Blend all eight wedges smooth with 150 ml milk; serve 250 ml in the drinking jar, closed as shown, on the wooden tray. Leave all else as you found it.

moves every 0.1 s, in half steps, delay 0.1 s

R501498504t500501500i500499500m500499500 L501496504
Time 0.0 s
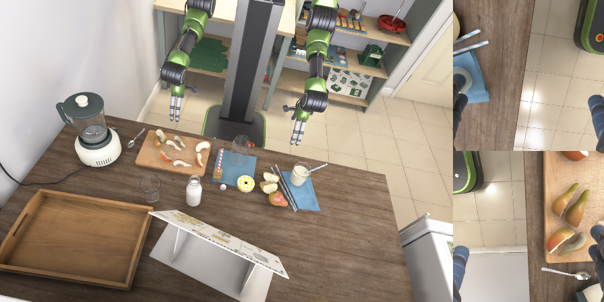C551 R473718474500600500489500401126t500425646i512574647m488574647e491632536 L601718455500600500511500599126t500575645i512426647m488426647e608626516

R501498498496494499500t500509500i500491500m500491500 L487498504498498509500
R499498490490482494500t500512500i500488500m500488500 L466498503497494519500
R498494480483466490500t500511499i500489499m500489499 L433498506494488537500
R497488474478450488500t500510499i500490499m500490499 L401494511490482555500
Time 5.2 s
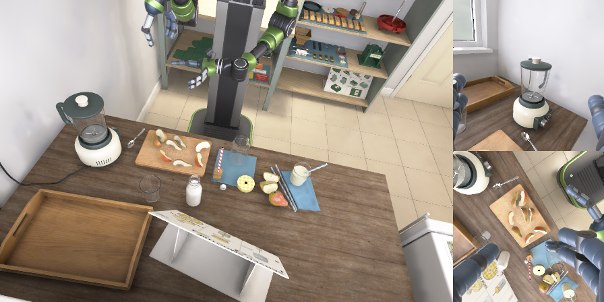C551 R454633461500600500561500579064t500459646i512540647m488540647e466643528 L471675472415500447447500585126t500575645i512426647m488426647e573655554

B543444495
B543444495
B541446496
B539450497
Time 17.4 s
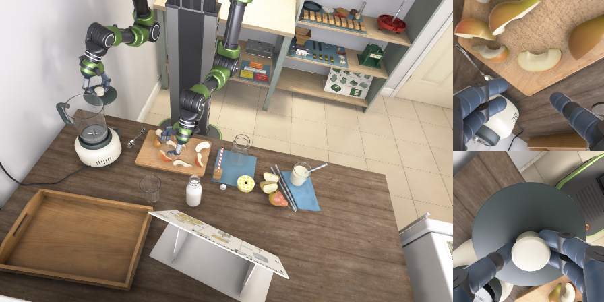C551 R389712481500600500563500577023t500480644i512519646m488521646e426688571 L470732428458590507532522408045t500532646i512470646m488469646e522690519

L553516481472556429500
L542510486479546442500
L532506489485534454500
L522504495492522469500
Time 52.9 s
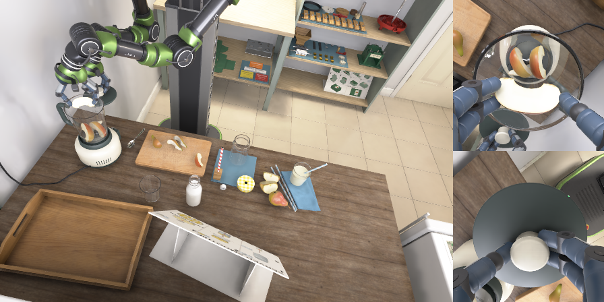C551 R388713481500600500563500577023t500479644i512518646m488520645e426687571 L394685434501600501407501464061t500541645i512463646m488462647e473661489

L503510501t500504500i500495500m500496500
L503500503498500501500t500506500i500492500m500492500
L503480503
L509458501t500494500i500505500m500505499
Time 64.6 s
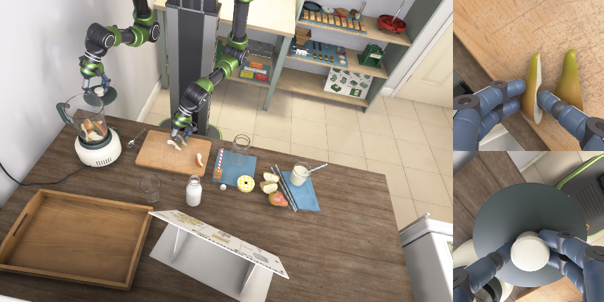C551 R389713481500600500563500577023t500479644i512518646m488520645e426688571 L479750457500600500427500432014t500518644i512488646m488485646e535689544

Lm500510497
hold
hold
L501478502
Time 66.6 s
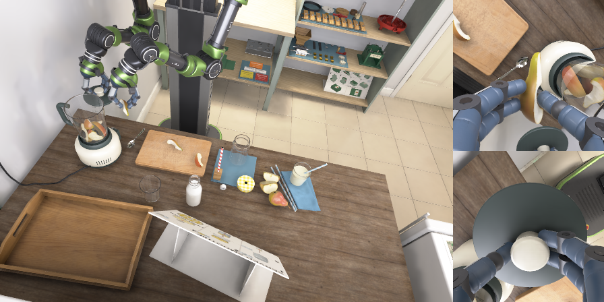C551 R389713481500600500563500577023t500479644i512518646m488520645e426688571 L425690442490599494411488455014t500518645i512489646m488485646e502683506

L357420469490514508500
L362450470490512508500
L373486472490510508500
L410530481492508507500
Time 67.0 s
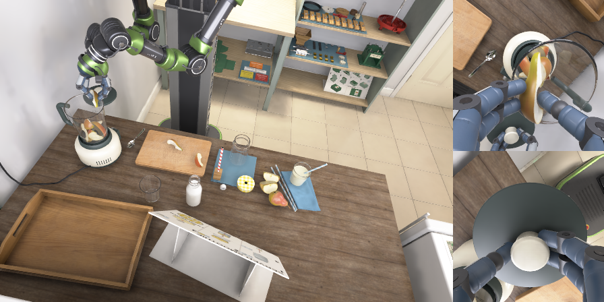C551 R388713481500600500563500577023t500479644i512518646m488520645e426688571 L400679436486598490409483463014t500518645i512489646m488485646e482671495

L450564489t500492497i500506497m500508497
L482574497t500497499i500502499m500503499
L498568501t500501500i500499500m500499500
L503544503t500502500i500498500m500498500
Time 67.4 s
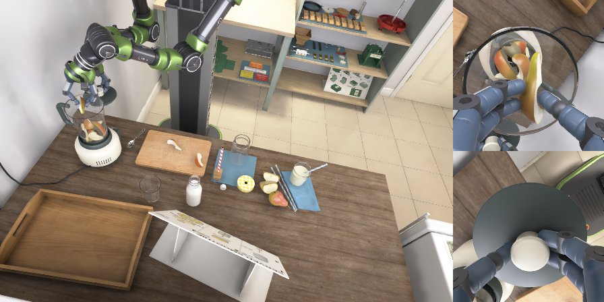C551 R388713481500600500563500577023t500479644i512518646m488520645e426688571 L394688435484598488408481466016t500519645i512488646m488485646e482671496

Lt500503500i500497500m500497500
Lt500508500i500488500m500491500
L503500501i500487500m500490500
L503480501
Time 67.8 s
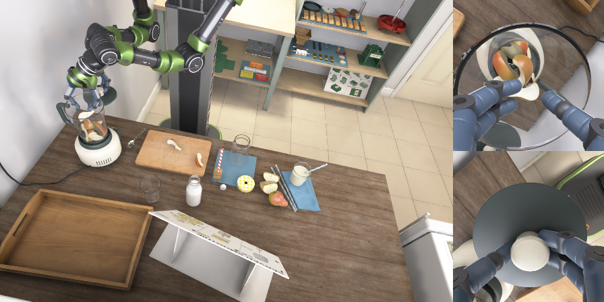C551 R388713481500600500563500577023t500479644i512518646m488520645e426688571 L394691435483598488408480466030t500526645i512479646m488477646e483672497

L506458500i500494500m500495500
L520430502500498500500t500505500i500493500m500494500
L542418505502494499500t500505500
L583440510504490499500t500504501
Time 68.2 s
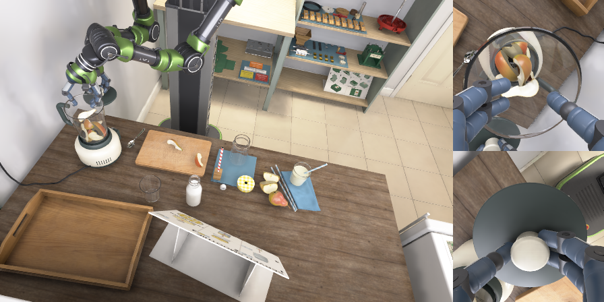C551 R388713481500600500563500577023t500479644i512518646m488520645e426688571 L396683435483598488409480465043t500531645i512471646m488470646e482671496

L623480514505486496500
L647530519507484496500
L654564521508482493500
L647590525510482492500
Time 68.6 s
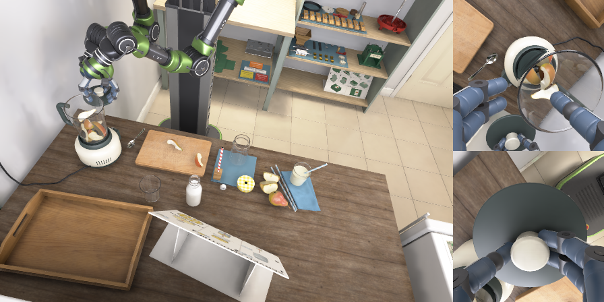C551 R388713481500600500563500577023t500479644i512518646m488520645e426688571 L412682437485598489411482458046t500532646i512469646m488469646e489676498

L639604526510482492500
L631614528510482491500
L628620530510480491500
L626622530510480491500
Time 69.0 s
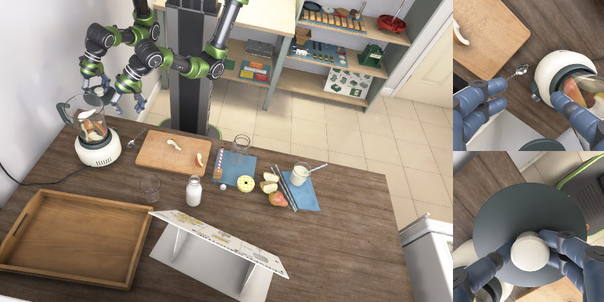C551 R389713481500600500563500577023t500479644i512518646m488520645e426688571 L436701441491599493415489448046t500532646i512469646m488469646e508686511

L624624533510480491500
L623622533508480491500
L616620533508480491500
L605608533506480492500
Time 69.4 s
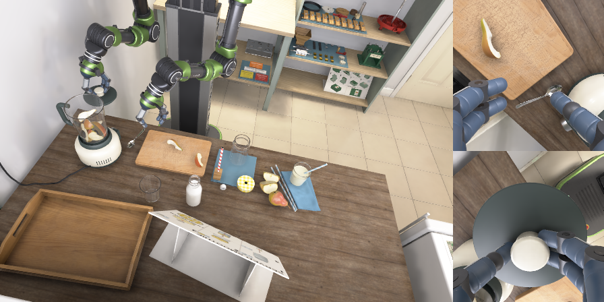C551 R389713481500600500563500577023t500479644i512518646m488520645e426688571 L453717445495600497420494440046t500532646i512469646m488469646e519690520

L592594529504482492500
L573572522502486493500
L554554518503490495500
L533532512
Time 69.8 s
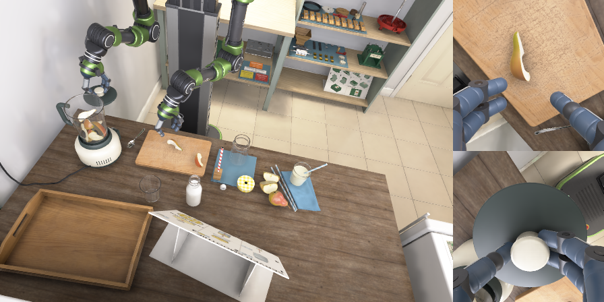C551 R389713481500600500563500577023t500479644i512518646m488520645e426688571 L467732449499600499426499432046t500532646i512469646m488469646e527691531

hold
hold
hold
hold
L503518501500502500500
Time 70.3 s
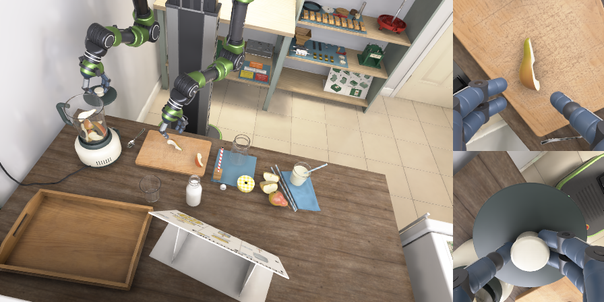C551 R389713481500600500563500577023t500479644i512518646m488520645e426688571 L470735450500600500427500431046t500532646i512469646m488469646e529690534

L505538503t500495500i500503500m500504500
L507560502500504500500i500504500m500505500
L508570504t500495500i500504500m500505500
L505566503t500494500i500504500m500505500
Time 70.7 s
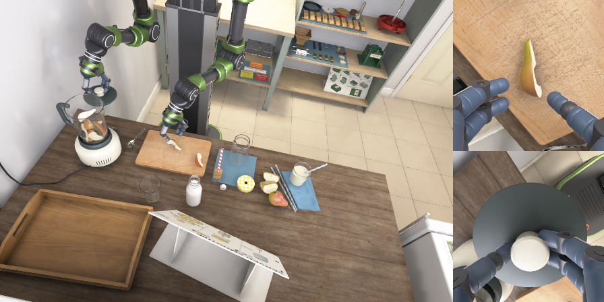C551 R389713481500600500563500577023t500479644i512518646m488520645e426688571 L470741450500600500427500432039t500528646i512472646m488473646e530690535

L503556503t500495500i500504500m500505500
L501536502t500495500i500504500m500505500
L501520502t500495500i500504500m500505500
Lt500495500i500504500m500505500
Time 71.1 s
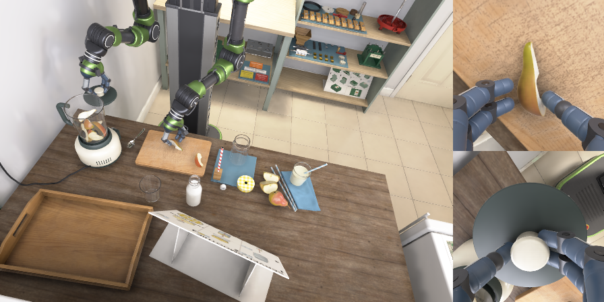C551 R389713481500600500563500577023t500479644i512518646m488520645e426688571 L471749451500600500426500433028t500522646i512476646m488478646e530690535

Lt500494500i500504501m500505500
Lt500499500i500504501m500499500
Lt500498499i500499500m500501500
Lt500494498i500503499m500505499
Lt500489496i500506497m500509497
hold
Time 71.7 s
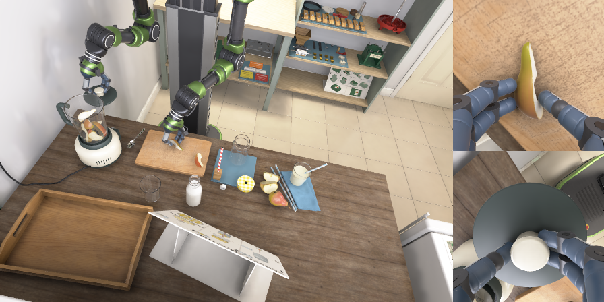C551 R389713481500600500563500577023t500479644i512518646m488520645e426688571 L471750451500600500426500433021t500519646i512479647m488481647e530690535

Li500507498
hold
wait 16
L501476502
L498452501
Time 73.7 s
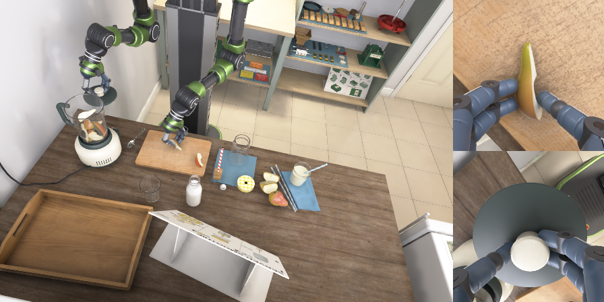C551 R389713481500600500563500577023t500479644i512518646m488520645e426688571 L471750451500600500426500433019t500517645i512480646m488481646e530690535

L484418497498504501500
L467394494499506503500
L441374486497512505500
L418362481496514506500
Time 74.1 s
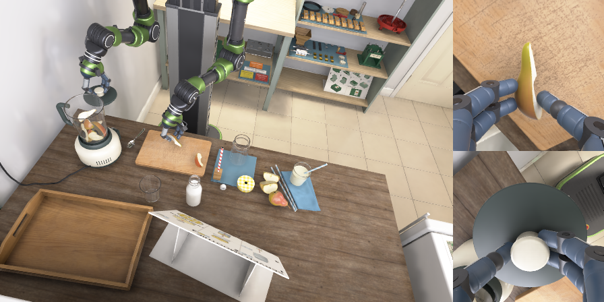C551 R389713481500600500563500577023t500479644i512518646m488520645e426688571 L469740450500600500425499434019t500517645i512480646m488481646e529690534

L400360476494518508500m500508498
L389362476494518508500
L384366475494520508500
L380368474494520508500
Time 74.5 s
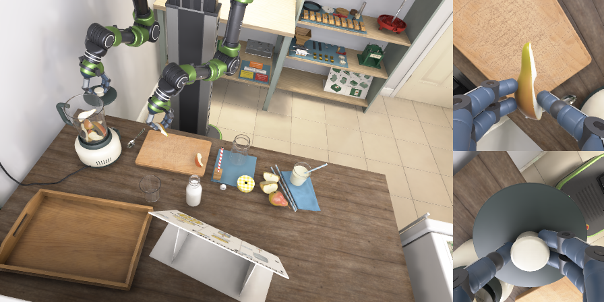C551 R389713481500600500563500577023t500479644i512518646m488520645e426688571 L452717446495600497419494441019t500517645i512480646m488481647e518690520

L376370475492520507500
L374374476492518507500
L369378478492518507500
L364382477492518507500
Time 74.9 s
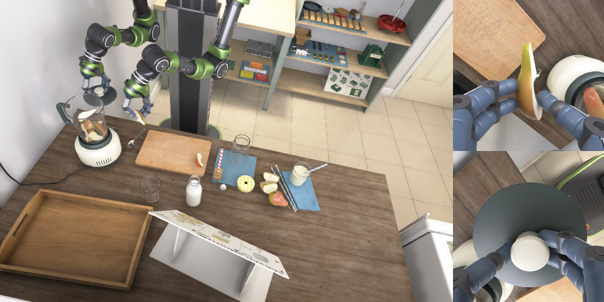C551 R389713481500600500563500577023t500479644i512518646m488520645e426688571 L436699442492599494415490449019t500517645i512480646m488481647e507686510

L358392477492518507500
L354404479492516507500
L348432480492516509500
L353464483492516509500t500489496i500508497m500510496
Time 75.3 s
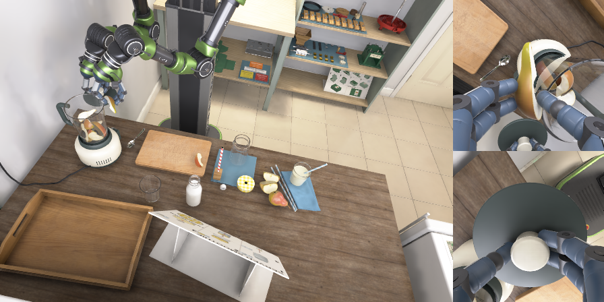C551 R388713481500600500563500577023t500479644i512518646m488520645e426688571 L414683438488599491411485458019t500517645i512480646m488481647e490677499

L389512488t500488496i500509497m500511496
L430554493494508506500t500491497i500507498m500508497
L468572500t500497499i500502499m500502499
L492568501t500501500i500499500m500499500
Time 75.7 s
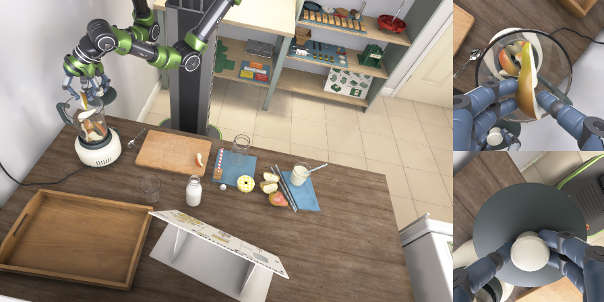C551 R388713481500600500563500577023t500479644i512518646m488520645e426688571 L394681435485598489408482465019t500517645i512481646m488482646e480669495

L501546502499500503500t500503500i500498500m500498500
Lt500503500i500497500m500497500
L503510501t500504500i500495500m500496500
L503498501t500509500i500492500m500492500
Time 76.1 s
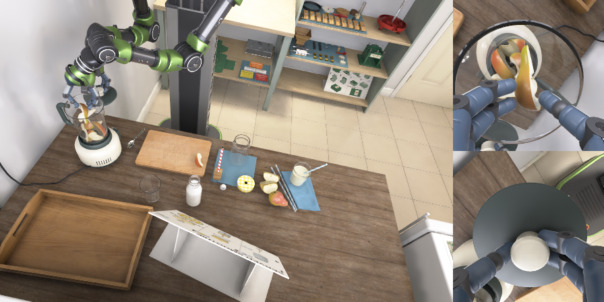C551 R389713481500600500563500577023t500479644i512518646m488520645e426687571 L392690435483598488408480466025t500520645i512478646m488479647e482671497

L503478501i500495500
L506452500497502499500t500505500i500498500m500497500
L522428497489510491500t500510500i500492500m500491500
L544416494475522483500t500517500i500484500m500484500
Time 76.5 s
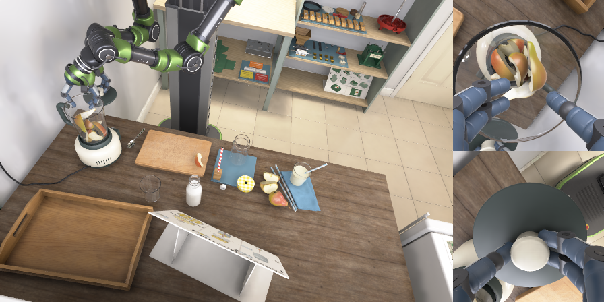C551 R388713481500600500563500577023t500479644i512518646m488520645e426688571 L392686435483598487408480466039t500529645i512472646m488472647e481670496

L571430491458540469500t500523500i500477500m500477500
L592454486446556457500t500518500i500481500m500481500
L606484484437568449500t500511500
L609502481436574445500
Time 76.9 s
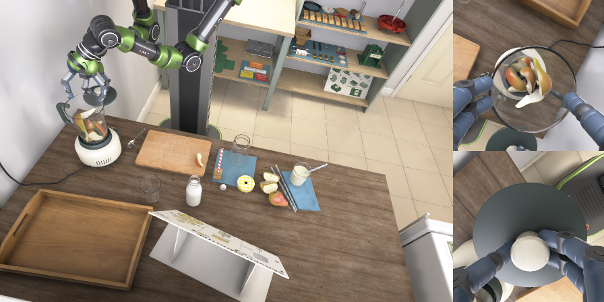C551 R388713481500600500563500577023t500479644i512518646m488520645e426688571 L403676433494595468401491490085t500552646i512449647m488449647e483672497

L608518481437578443500
L604528483441578442500
L600538484443580441500
L596544485446582440500
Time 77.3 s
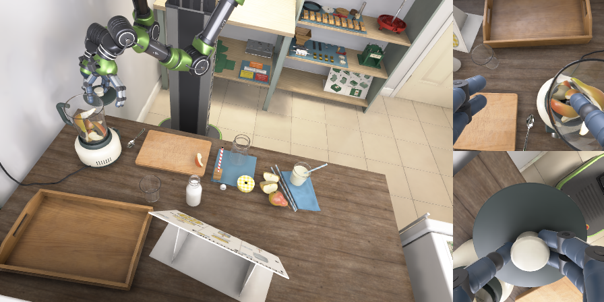C551 R389713481500600500563500577023t500479644i512518646m488520645e426688571 L418678429501582442405519524090t500554646i512447646m488447647e490678502

L590550487450584438500
L587554490454586437500
L584556491456586437500
L582558494458588436500
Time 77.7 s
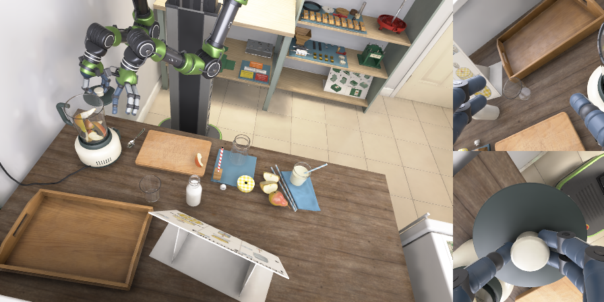C551 R388713481500600500563500577023t500479644i512518646m488520645e426688571 L434686426492561421440561552091t500555646i512447646m488447647e506686512

L580560495460588435500
L581562497464588436500
L579562497466590435500
L580562499470590434500
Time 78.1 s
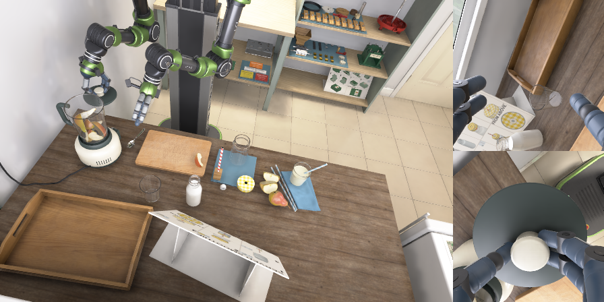C551 R389713481500600500563500577023t500479644i512518646m488520645e426688571 L444694425475550417485583554091t500555646i512447646m488447647e515689518

L578560502472590433500
L579560503474590433500
L579558503478592434500
L580558505480592433500
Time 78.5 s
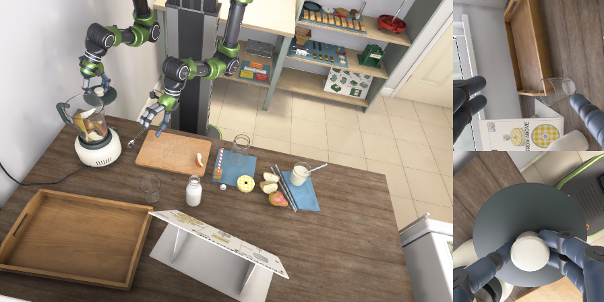C551 R389713481500600500563500577023t500479644i512518646m488520645e426688571 L457705424452551429543585531091t500555646i512447646m488447647e524690526

L580556505482592432500
L580556507484592432500
L578554508486592431500
L578552508490592430500
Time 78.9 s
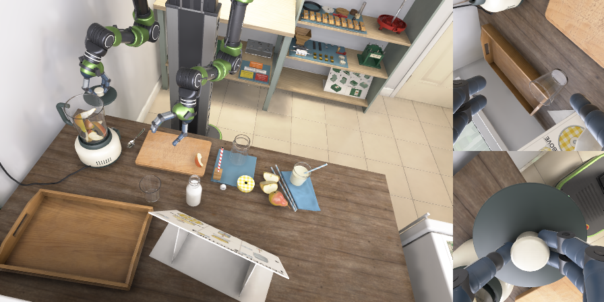C551 R389713481500600500563500577023t500479644i512518646m488520645e426688571 L468713425442562447574567498091t500555646i512447646m488447647e526690528

L576550509492592431500
L576548509494592430500
L576548509496592432500
L574548507498592431500
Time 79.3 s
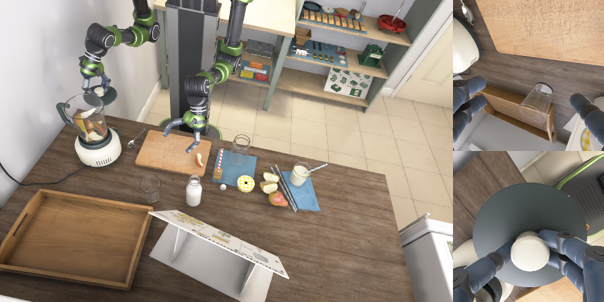C551 R389713481500600500563500577023t500479644i512518646m488520645e426688571 L479721427448581472582537455091t500555646i512447646m488447647e526690528

L574546507500592430500
L570544507501590432500
L565538506503580438500
L554532505504568448500
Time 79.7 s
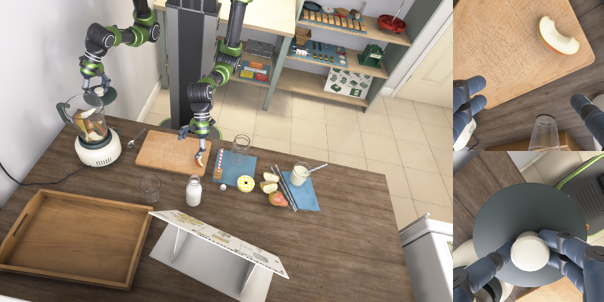C551 R389713481500600500563500577023t500479644i512518646m488520645e426688571 L491729428472596492558510419091t500555646i512447646m488447647e526690526

L544526505503554459500
L530518503503540470500
L520510504500524481500
hold
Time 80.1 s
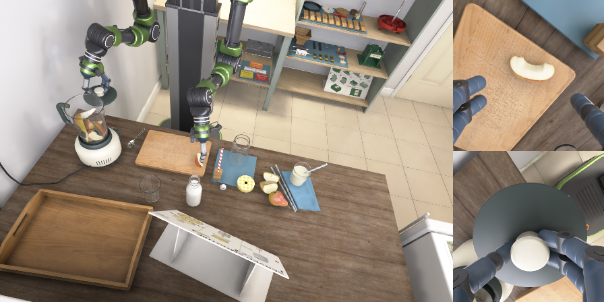C551 R389713481500600500563500577023t500479644i512518646m488520645e426688571 L500734429497600500528501404091t500555646i512447646m488447647e526690526

hold
L501500502
hold
hold
L501518502
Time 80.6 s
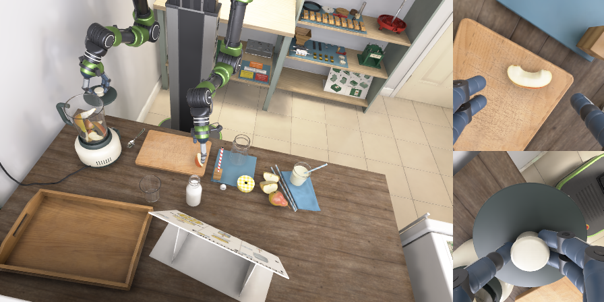C551 R389713481500600500563500577023t500479644i512518646m488520645e426688571 L501735429500600500525500403091t500555646i512447646m488447647e526690527

L503538501t500496500i500505500m500504500
L503560501i500506500
L503570501t500495500m500504500
L503566501t500495500i500506500m500505500
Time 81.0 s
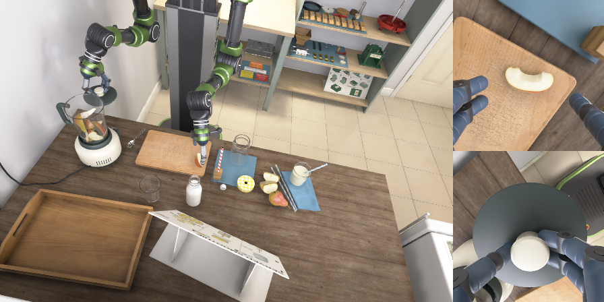C551 R389713481500600500563500577023t500479644i512518646m488520645e426688571 L501741429500600500525500403084t500551646i512451646m488450647e526690527

L501556502t500495500i500505500
L501536502t500495500i500505500m500505500
L501520502t500495500i500505500m500505500
Lt500495500i500505500m500505500
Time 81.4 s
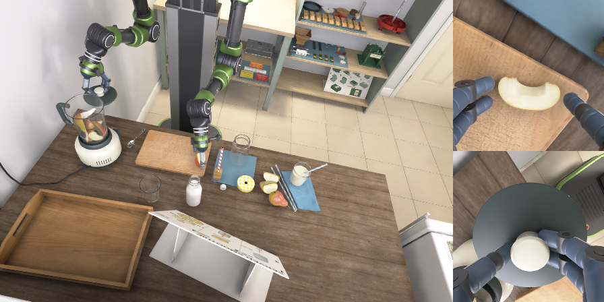C551 R389713481500600500563500577023t500479644i512518646m488520645e426688571 L501749429500600500525500403074t500546646i512456646m488454647e526690527

Lt500495500i500505500m500505500
Lt500500499i500501500m500505500
Lt500501500m500505500
Lm500505500
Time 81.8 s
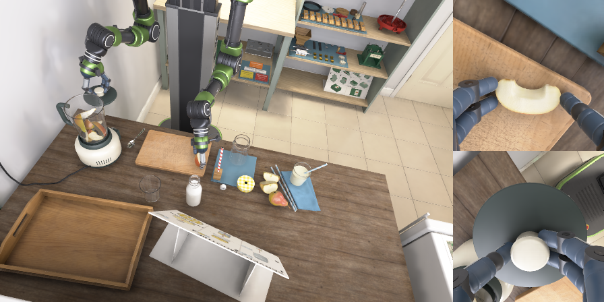C551 R389713481500600500563500577023t500479644i512518646m488520645e426688571 L501750429500600500525500403066t500543645i512459646m488461647e526690527

Lm500505500
Lm500505500
Lm500501500
Lt500493499i500504500m500503499
Lt500488499i500508500m500507499
Lt500485498i500511499m500510498
Lt500487499
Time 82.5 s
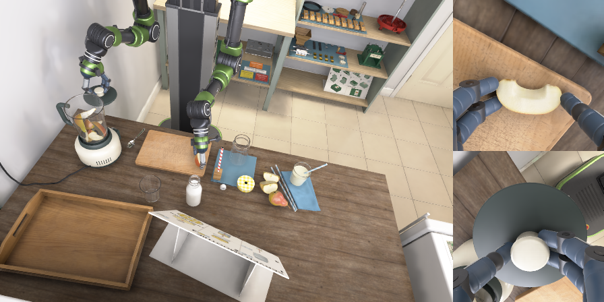C551 R389713481500600500563500577023t500479644i512518646m488520645e426688571 L501750429500600500525500403061t500541645i512461647m488465647e526690527

L501494502t500486498i500512498m500512498
L501476502
L497450503500502500500i500511499m500513498
L477420501502506499500t500487499m500514498
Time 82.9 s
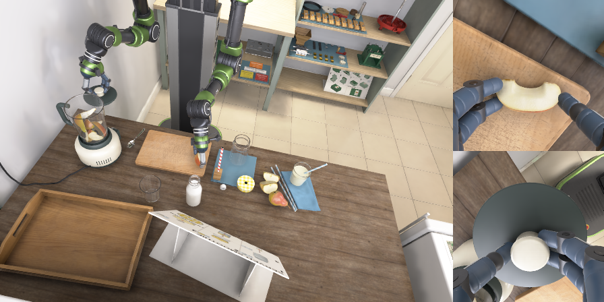C551 R389713481500600500563500577023t500479644i512518646m488520645e426688571 L501748429500600500525500403057t500539645i512465646m488466647e526690527

L452398501503512501500
L415384498504518501500
L386380500504524501500
L365382500504528501500
